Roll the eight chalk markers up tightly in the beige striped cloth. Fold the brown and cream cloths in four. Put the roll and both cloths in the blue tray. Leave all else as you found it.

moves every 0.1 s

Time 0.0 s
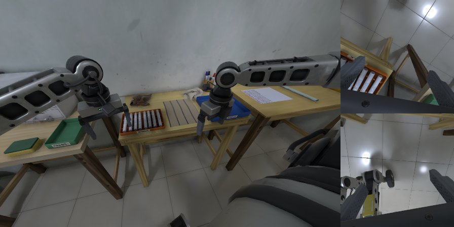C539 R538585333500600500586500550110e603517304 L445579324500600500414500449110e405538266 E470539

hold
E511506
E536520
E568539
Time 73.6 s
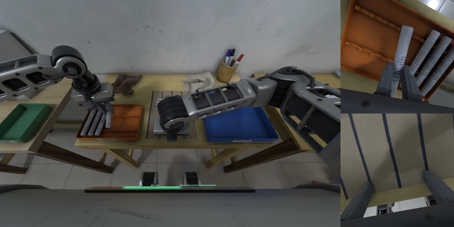C556 R501608297500599517600500499090e571550304 L438595317500600500403500475016e380539272 E500556

L519494518500483500500
L521495520500483500500
L523496522500484500500
L525497522500484500500
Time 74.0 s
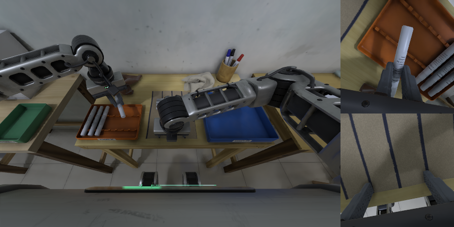C556 R501608297500599517600500499090e571550304 L447593326500600500412500452016e388541282 E500556

L526497521501484500500
L526497520501483500500
L526497519500483500500
L526498516500484500500
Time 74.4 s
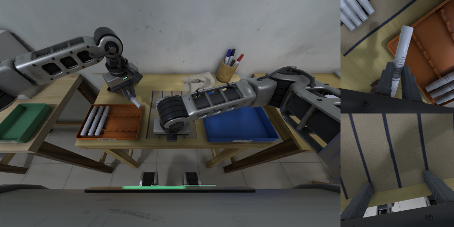C556 R501608297500599517600500499090e571550304 L458592334500600499427499432016e398542292 E500556

L526500513501484500500
L525501510501483499500
L525503509500482499500
L526505508500481500500
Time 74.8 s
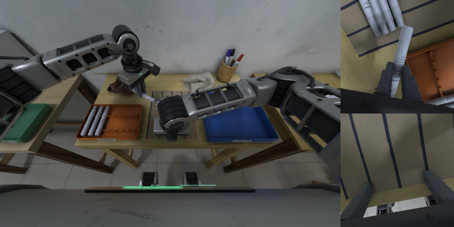C556 R501608297500599517600500499090e571550304 L469592338500600500447500415016e408543298 E500556

L527508507500481500500
L528509506501482500500
L529509506501482500500
L529509504500481500500
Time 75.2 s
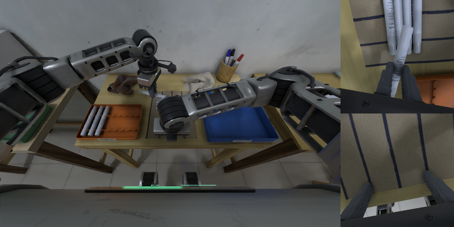C556 R501608297500599517600500499090e571550304 L482596341500600500472500404016e419546303 E500556

L529510502500482500500
L530509501500486500500
L531508499500489500500
L531508498501490499500
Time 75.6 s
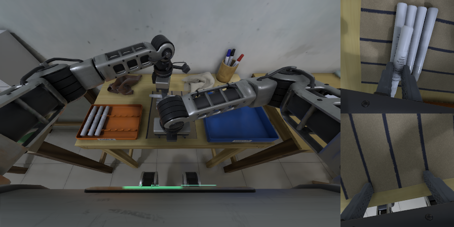C556 R501608297500599517600500499090e571550304 L493600341499600499491499400016e431548305 E500556

L529508497501491499500
L518504498500495500500
L506501499
L500500500
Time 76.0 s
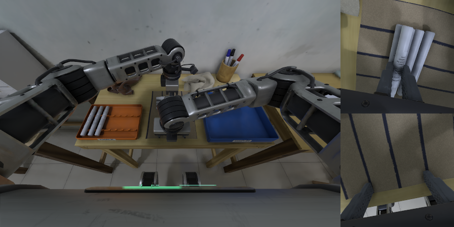C556 R500608297500599517600500499090e571550304 L501602340500600500499500400016e438549306 E500556

hold
hold
L500502500
L500504500
L500504501
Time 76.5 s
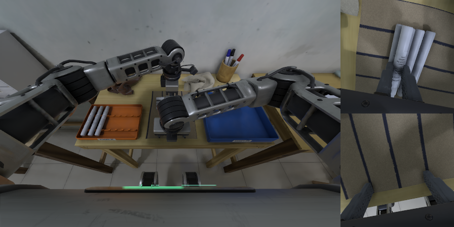C556 R501608297500599517600500499090e571550304 L501603340500600500499500400016e438549305 E500556

L500504501
L500503500
L500503500
hold
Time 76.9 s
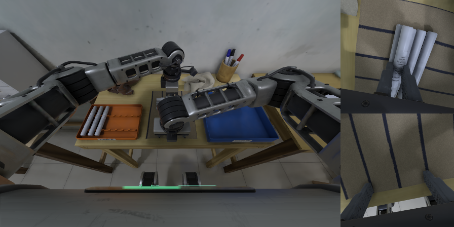C556 R501608297500599517600500499090e571550304 L501604340500600500499500400016e438550305 E500556

L500501500
hold
hold
hold
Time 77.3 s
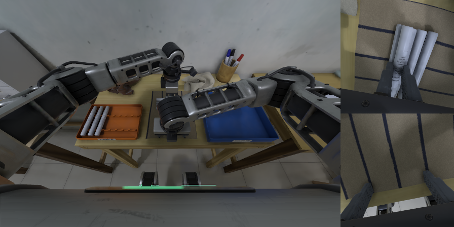C556 R501608297500599517600500499090e571550304 L501604341500600500499500400016e438550305 E500556

hold
L500500500500500500514
L500501500500500500505
L500500500500500500496
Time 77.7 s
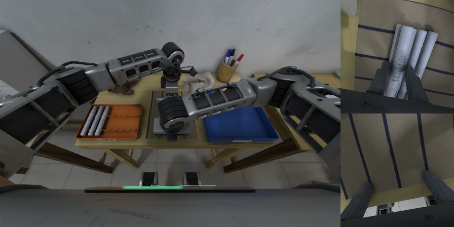C556 R501608297500599517600500499090e571550304 L501604341500600500499500400021e438550305 E500556

L500500500
L500500500500500500496
hold
hold
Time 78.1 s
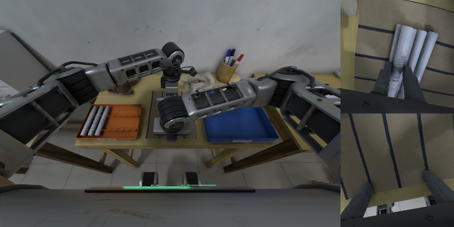C556 R501608297500599517600500499090e571550304 L501604341500600500499500400022e438550305 E500556

hold
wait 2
L500493500
L500487500
L500485500
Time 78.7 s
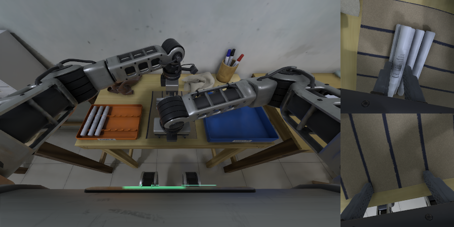C556 R501608297500599517600500499090e571550304 L501601340500600500499500400022e438549306 E500556

L498487500
L490488501500503500500
L480490502500507500500
L470492503500509500500
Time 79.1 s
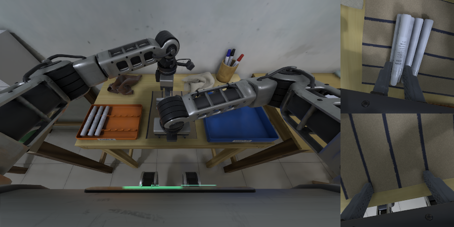C556 R501608297500599517600500499090e571550304 L497597341500600500494500400022e434547306 E500556

L465493502500510500500
L467494501500512500500
L471495500500515500500
L473496498499516500500
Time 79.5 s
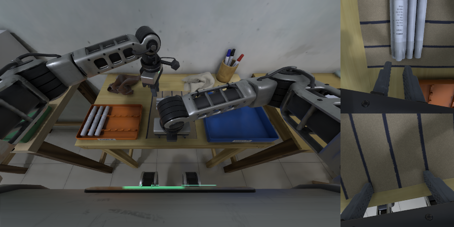C556 R501608297500599517600500499090e571550304 L481594341500600501473501404022e421545304 E500556

L474496497499516500500
L475496496500516500500
L475497495500516500500
L475498494500515500500
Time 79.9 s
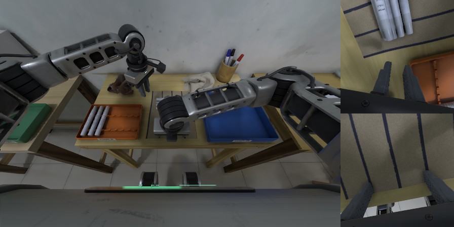C556 R501608297500599517600500499090e571550304 L470592339500600500451500413022e412543300 E500556

L475498494500515501500
L475498493500516501500
L475499492499516500500
L475500491499517500500
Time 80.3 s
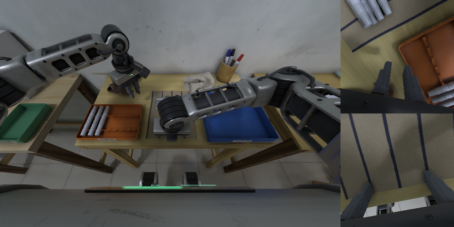C556 R501608297500599517600500499090e571550304 L460591336500600500432500427022e402542295 E500556

L475501490500518500500
L475502489500518500500
L475503487500518500500
L475504485500519500500
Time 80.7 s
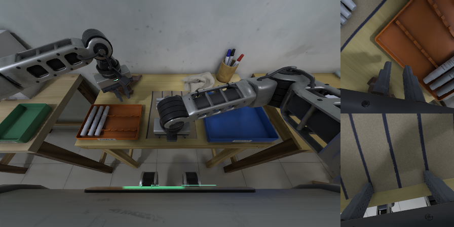C556 R501608297500599517600500499090e571550304 L450592332500600500416500445022e393541288 E500556

L474505483500519500500
L474506481500518500500
L474506479499518501500
L475507478499519501500
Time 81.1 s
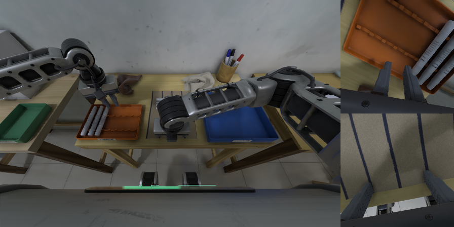C556 R501608297500599517600500499090e571550304 L439594324500600500405500470022e384539277 E500556

L475508477500519500500
L475509475500518500500
L476508477500517500500
L485505486500511500500
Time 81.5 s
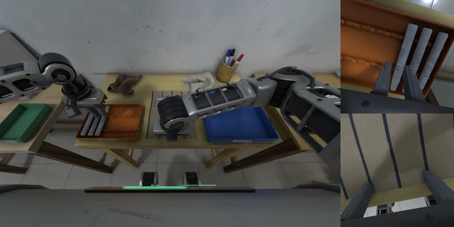C556 R501608297500599517600500499090e571550304 L429598314500600500400500497022e376537265 E500556

L495502495
hold
hold
L500504500
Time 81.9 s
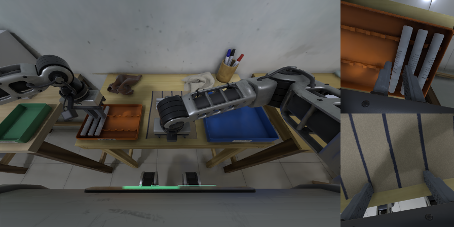C556 R501608297500599517600500499090e571550304 L427599312500600500400500501022e375537263 E500556

L499508500
L499511500
L500510500
L500510500
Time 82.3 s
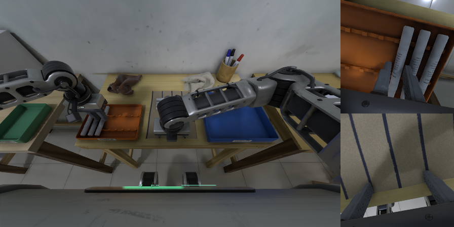C556 R501608297500599517600500499090e571550304 L427603312500600500400500501022e376538263 E500556

L499510500
hold
hold
hold
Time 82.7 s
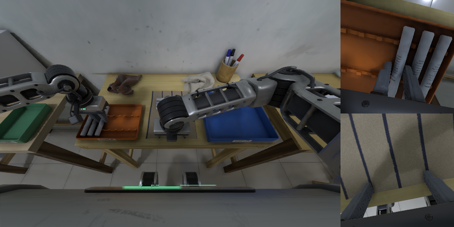C556 R501608297500599517600500499090e571550304 L427605312500600500400500500022e376538263 E500556

L500500500
hold
L500500500500500500496
hold
L500500500500500500496
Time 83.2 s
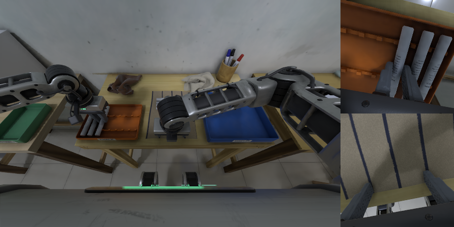C556 R501608297500599517600500499090e571550304 L427605312500600500400500500018e376538263 E500556

hold
L500500500500500500496
hold
hold
hold
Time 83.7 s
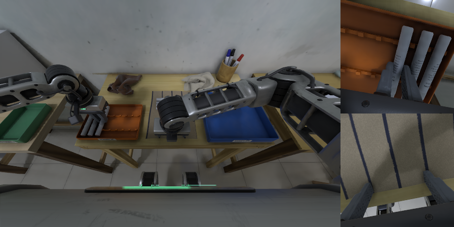C556 R501608297500599517600500499090e571550304 L427605312500600500400500500016e376538263 E500556

L500491500
L500483500
L500481500
L501485500499499500500
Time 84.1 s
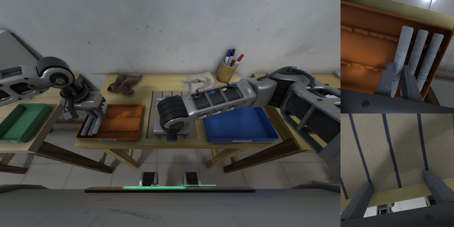C556 R501608297500599517600500499090e571550304 L427599312500600500400500500016e375537262 E500556

L503489503499493500500
L505492506500487500500
L509493510500484500500
L513494515500483500500
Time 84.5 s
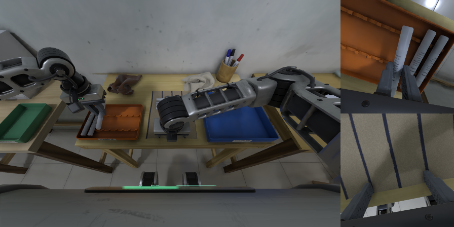C556 R501608297500599517600500499090e571550304 L430595316500600500402500481016e377537266 E500556

L517494519500484500500
L520495521500484500500
L523495522500483500500
L526496523501483500500
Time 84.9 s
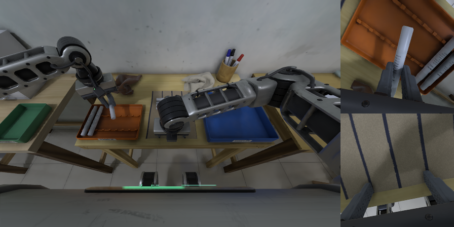C556 R501608297500599517600500499090e571550304 L438593323500600499408500461016e383540276 E500556

L527496523501484500500
L528497522500484500500
L529497520500483500500
L530498517501483500500
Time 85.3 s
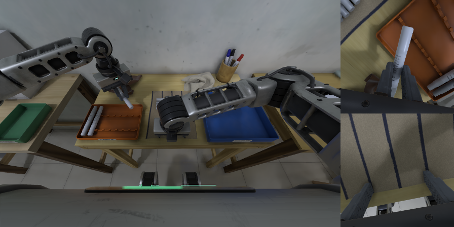C556 R501608297500599517600500499090e571550304 L451592334500600500423500436016e394542288 E500556

L529499512501484500500
L528500507500484500500
L528500502500483500500
L529501499500482500500
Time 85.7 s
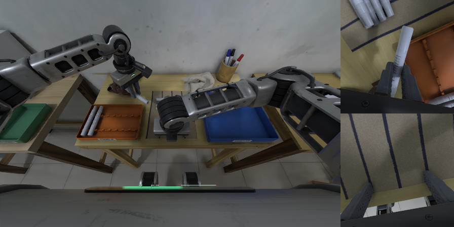C556 R501608297500599517600500499090e571550304 L463592336500600500441500419016e403543295 E500556

L530503497500481499500
L532505496500481499500
L533505495500481500500
L533506495500482500500
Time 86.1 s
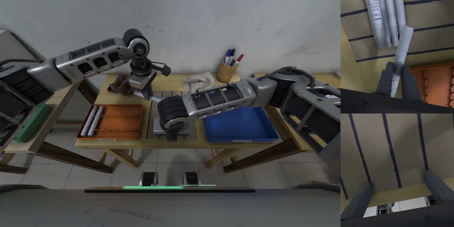C556 R501608297500599517600500499090e571550304 L477594334500600500466500406016e413546300 E500556

L533507495501482500500
L533507496500482500500
L532506497500485500500
L531507497500489500500
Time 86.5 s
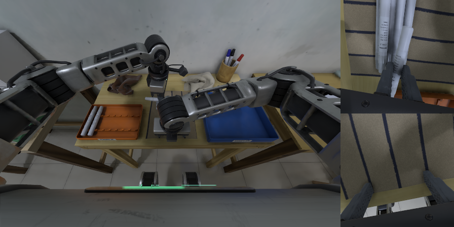C556 R501608297500599517600500499090e571550304 L491597333500600500489500401016e424548303 E500556

L531508497500490500500
L529508498501491499500
L518505498501495499500
hold
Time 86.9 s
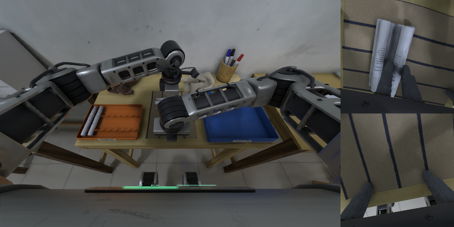C556 R500608297500599517600500499090e571550304 L501599332500600500499500400016e434550305 E500556

L500500500500500500500
hold
hold
L500505501
L500510501
